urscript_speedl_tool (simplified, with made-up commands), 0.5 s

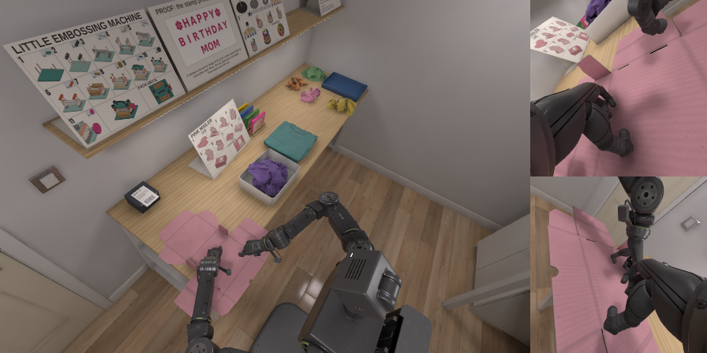R 55 1114 435, -15 99 5, -98 -14 -14, 29, tips 13 11 91, 13 67 92, 6 37 63, -8 34 56, -18 33 50. L -84 1169 429, 0 100 1, -7 1 -100, 28, tips 13 -12 90, 13 -67 91, 6 -37 63, -9 -34 55, -18 -33 50. Base. Camera 1169, 9 77 63, 99 -12 0

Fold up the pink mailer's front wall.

right: speedl(in_tool([0.080, -0.060, 0.053, -0.33, -0.39, 0.04]), a=5)
right: rq_move(164)
right: set_thumb([0.000, 0.000, 0.000])
right: set_index([0.000, 0.000, 0.000])
right: set_middle([0.000, 0.000, 0.000])
right: set_ring([0.000, 0.000, 0.000])
right: set_little([0.000, 0.000, 0.000])
left: speedl(in_tool([0.000, 0.000, 0.000, 0.00, 0.00, 0.00]), a=5)
left: rq_move(165)
left: set_thumb([0.001, 0.004, 0.001])
left: set_index([0.000, -0.002, 0.000])
left: set_middle([0.000, 0.000, 0.000])
left: set_ring([0.000, 0.000, 0.000])
left: set_little([0.000, 0.000, 0.000])
set_base([0.000, 0.000, 0.000])
